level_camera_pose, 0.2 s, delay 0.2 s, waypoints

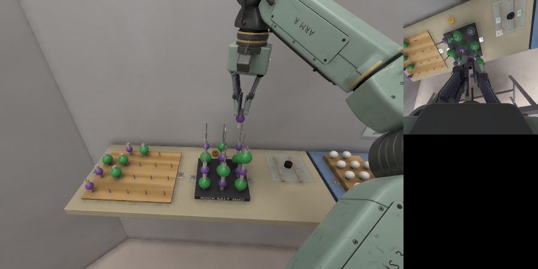R 104 220 430, 0 100 0, 94 0 -35, 8. Camera 500, 0 58 81, 100 0 0
R526555357500600500594500465008

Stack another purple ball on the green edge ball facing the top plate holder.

R530559358500600500594500466008
